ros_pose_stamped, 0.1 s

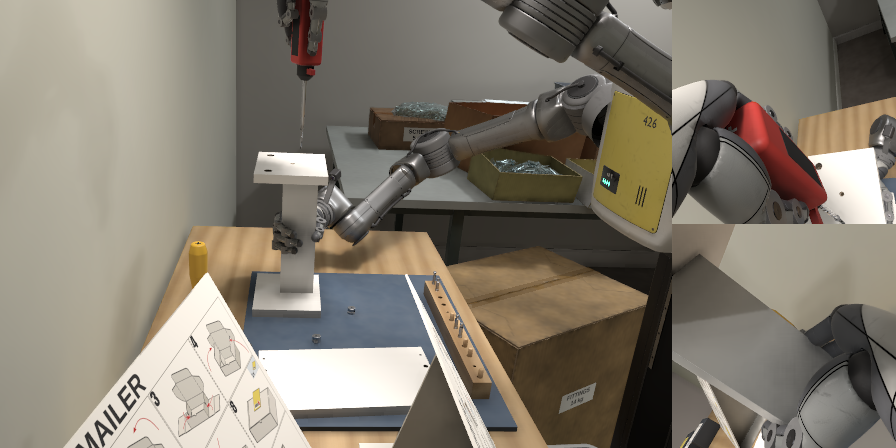R 716 -63 155, -16 99 -4, 99 16 -1, 22, tips 15 28 131, 25 71 132, 7 60 133, -10 68 128. L 727 -42 508, -5 -4 -100, -38 92 -1, 35, tips 14 -24 134, 27 -75 135, 7 -76 136, -11 -47 60. Base. Camera 805 1023 590, -13 -93 -35, -99 12 6
right_pose: {position: {x: 0.7163, y: -0.0630, z: 0.1546}, orientation: {x: -0.470, y: -0.545, z: -0.449, w: 0.530}}
right_gripper: {position: 0.0219}
right_thumb: {thumb_x: 0.0151, thumb_y: 0.0277, thumb_z: 0.1309}
right_index: {index_x: 0.0250, index_y: 0.0714, index_z: 0.1322}
right_middle: {middle_x: 0.0068, middle_y: 0.0603, middle_z: 0.1328}
right_ring: {ring_x: -0.0104, ring_y: 0.0681, ring_z: 0.1281}
left_pose: {position: {x: 0.7268, y: -0.0425, z: 0.5082}, orientation: {x: 0.194, y: -0.980, z: 0.012, w: 0.030}}
left_gripper: {position: 0.0352}
left_thumb: {thumb_x: 0.0143, thumb_y: -0.0242, thumb_z: 0.1336}
left_index: {index_x: 0.0272, index_y: -0.0753, index_z: 0.1352}
left_middle: {middle_x: 0.0074, middle_y: -0.0759, middle_z: 0.1356}
left_ring: {ring_x: -0.0114, ring_y: -0.0467, ring_z: 0.0602}
base: {forward: 0.0000, left: 0.0000, turn_left: 0.000}

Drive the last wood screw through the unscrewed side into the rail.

right_pose: {position: {x: 0.7161, y: -0.0642, z: 0.1527}, orientation: {x: -0.470, y: -0.545, z: -0.450, w: 0.530}}
right_gripper: {position: 0.0065}
right_thumb: {thumb_x: 0.0081, thumb_y: 0.0661, thumb_z: 0.1160}
right_index: {index_x: 0.0241, index_y: 0.0579, index_z: 0.1296}
right_middle: {middle_x: 0.0058, middle_y: 0.0553, middle_z: 0.1309}
right_ring: {ring_x: -0.0105, ring_y: 0.0639, ring_z: 0.1272}
left_pose: {position: {x: 0.7376, y: -0.0850, z: 0.4975}, orientation: {x: 0.241, y: -0.970, z: 0.010, w: 0.035}}
left_gripper: {position: 0.0206}
left_thumb: {thumb_x: 0.0193, thumb_y: -0.0703, thumb_z: 0.1136}
left_index: {index_x: 0.0234, index_y: -0.0513, index_z: 0.1264}
left_middle: {middle_x: 0.0053, middle_y: -0.0503, middle_z: 0.1242}
left_ring: {ring_x: -0.0114, ring_y: -0.0468, ring_z: 0.0602}
base: {forward: 0.0000, left: -0.0001, turn_left: 0.000}
